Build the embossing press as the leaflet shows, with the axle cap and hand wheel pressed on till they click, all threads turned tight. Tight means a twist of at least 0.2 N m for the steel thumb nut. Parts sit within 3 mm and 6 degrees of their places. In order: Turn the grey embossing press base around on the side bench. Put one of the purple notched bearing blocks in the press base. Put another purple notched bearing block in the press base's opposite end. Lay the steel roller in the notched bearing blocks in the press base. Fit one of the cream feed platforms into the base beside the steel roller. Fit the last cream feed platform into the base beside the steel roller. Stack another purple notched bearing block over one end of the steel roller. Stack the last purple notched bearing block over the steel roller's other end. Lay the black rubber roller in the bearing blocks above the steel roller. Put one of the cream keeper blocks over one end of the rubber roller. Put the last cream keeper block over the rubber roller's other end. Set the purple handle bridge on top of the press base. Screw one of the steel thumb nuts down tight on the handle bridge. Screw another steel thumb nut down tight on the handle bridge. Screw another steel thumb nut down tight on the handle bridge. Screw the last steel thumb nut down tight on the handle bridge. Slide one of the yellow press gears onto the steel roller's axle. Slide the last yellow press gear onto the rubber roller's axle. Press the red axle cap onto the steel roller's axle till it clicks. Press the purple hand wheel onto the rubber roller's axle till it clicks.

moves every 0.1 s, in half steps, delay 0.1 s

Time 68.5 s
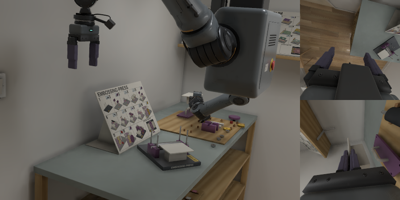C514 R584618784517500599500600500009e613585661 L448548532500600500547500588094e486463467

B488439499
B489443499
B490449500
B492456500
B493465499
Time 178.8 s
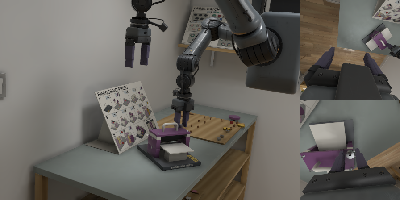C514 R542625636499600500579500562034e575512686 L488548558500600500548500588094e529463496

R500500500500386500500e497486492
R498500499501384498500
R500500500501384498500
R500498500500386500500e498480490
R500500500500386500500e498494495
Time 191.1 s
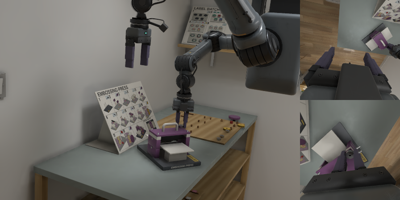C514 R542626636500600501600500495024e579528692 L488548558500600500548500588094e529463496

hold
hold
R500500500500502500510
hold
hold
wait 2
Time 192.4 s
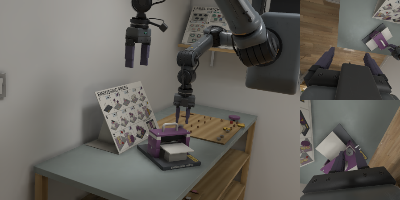C514 R543620637499600501600501494034e580521694 L488548558500600500548500588094e529463496

R585524573501436498500
R589530575498432499500
R588534577498432499500
R588534577500432500500
R587532574500432500500e616516550
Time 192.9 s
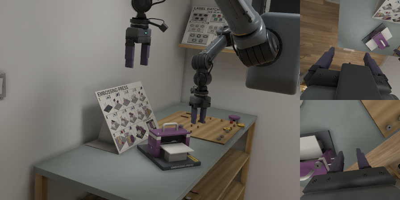C514 R567626657499600500585500553040e603520710 L488548558500600500548500588094e529463496

R588532577501432498500e629528540
R588534577501430498500e641532532
R585534573500434500500e644530516
R579532568500440500500e630520503
R558534552500454500500
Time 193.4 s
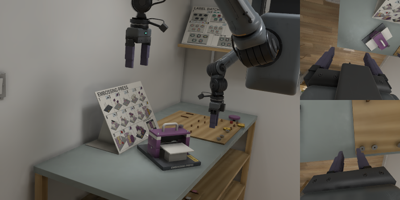C514 R589634676500600500541500591040e639527720 L488548558500600500548500588094e529463496

R530542526500474500500
R509536509500490500500
R501516503
R499502502
hold
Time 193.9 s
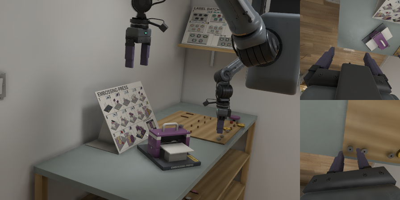C514 R600643685500600500514500599040e650530719 L488548558500600500548500588094e529463496

hold
hold
hold
R499500497
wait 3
R503518499
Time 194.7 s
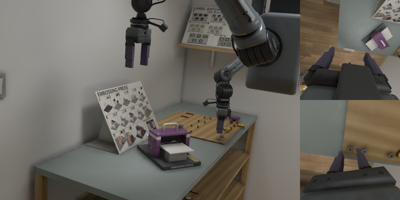C514 R600643685500600500514500599040e650530719 L488548558500600500548500588094e529463496

R504536500
R504542500
R502536501
R502528501e498516499
R500520500500500500460e501516498
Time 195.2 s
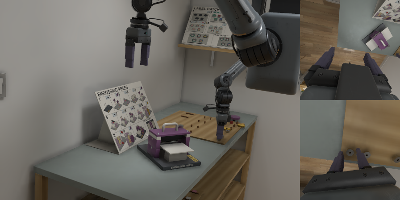C514 R601652685500600500514500599040e647534719 L488548558500600500548500588094e529463496

R500510500
hold
hold
R500500500
hold
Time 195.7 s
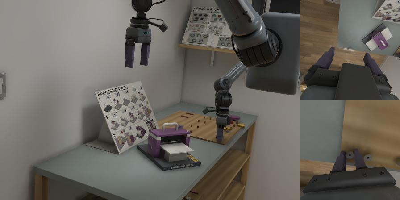C514 R601654685500600500514500599023e647536718 L488548558500600500548500588094e529463496

R500498500
R500480500
R497458497500498500500
R481446483500484500500
R462442463500470500500
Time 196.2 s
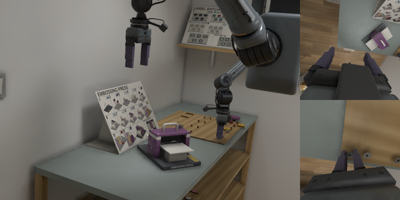C514 R600650685500600500514500599022e649534719 L488548558500600500548500588094e529463496

R438446444500454500500
R425452432501442498500
R418456424501436498500e370488488
R419456422500436500500e371484475
R421458423500436500500e376482464
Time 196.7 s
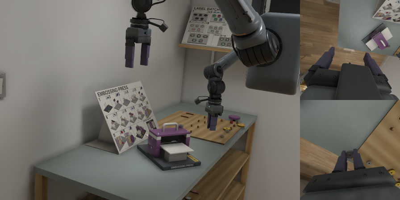C514 R583635669500600500468500595022e626531718 L488548558500600500548500588094e529463496

R421458423500436500500e382478456
R418456424500436500500
R419456426498436499500
R420456425498436499500e408458437
R418456424500436500500e408444426
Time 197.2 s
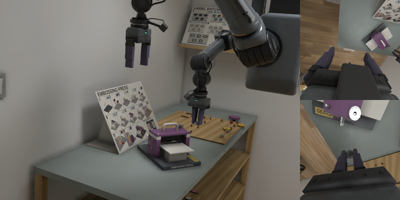C514 R561623648500600500419500559022e595525706 L488548558500600500548500588094e529463496

R418456424500438500500e419450422
R421456423500438500500e430458421
R420456425499436502500
R418458424499436502500
R418458424500436500500
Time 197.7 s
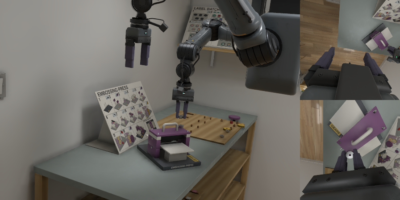C514 R540612629500600500400500508022e573512684 L488548558500600500548500588094e529463496

R420464425500436500500
R423490428499440502500
R434524437499448502500
R462558463500468500500
R488576488500488500500
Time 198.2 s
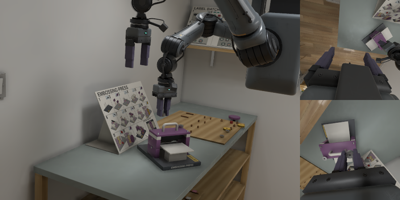C514 R517607608500600500415500447022e561508659 L488548558500600500548500588094e529463496

R499568502
R501548503
R499526502
hold
hold
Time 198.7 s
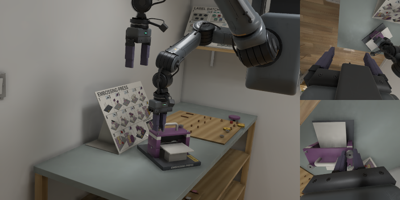C514 R515621606500600500418500442022e559517655 L488548558500600500548500588094e529463496

R502500501
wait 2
R499502502
R499504502
R501508503
R502508501
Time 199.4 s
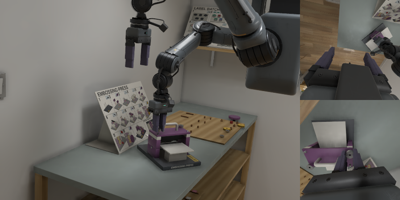C514 R515622606500600500418500443022e559518655 L488548558500600500548500588094e529463496

R500508500
R498508499
R500508500
hold
hold
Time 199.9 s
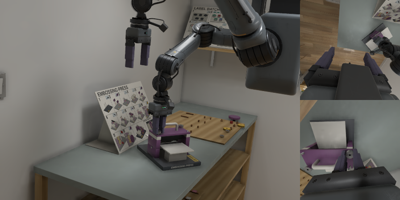C514 R515624606500600500418500443022e559519654 L488548558500600500548500588094e529463496

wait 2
R500502500500546500500
R502502501500594500500
R500502500499612502500
R500502500500612500500
R501502498500612500500e504524506
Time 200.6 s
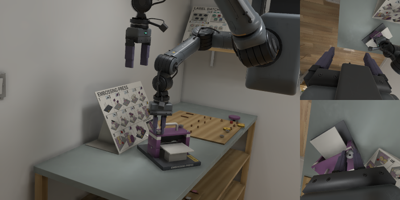C514 R515625607500600500400500495022e559524657 L488548558500600500548500588094e529463496

R501502498499612502500e502512505
R501502498499612502500e498496499
R501502498500610500500
R501502498500610500500e502504501
R500502500500612500500e499492497
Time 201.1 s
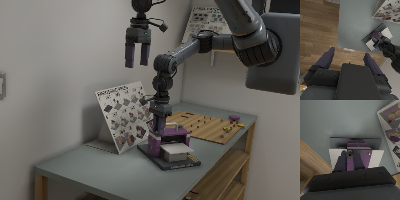C514 R515625607500600500447500585022e560528658 L488548558500600500548500588094e529463496

R500502500500612500500e500502500
R500502500500612500500e500502500
R498502499500612500500e501498498
R498502499500610500500e502504501
R498502499499612502500e501502503
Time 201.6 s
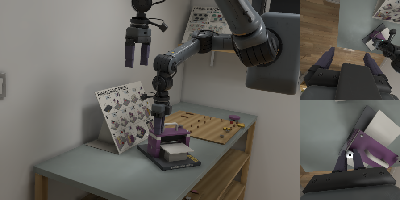C514 R515625606500600500548500587022e560527657 L488548558500600500548500588094e529463496

R498502499499612502500e501502503
R500502500500610500500e500504500
R500502500500612500500e497498497
R500502500500612500500e500502500
R499502502500610500500e498506499
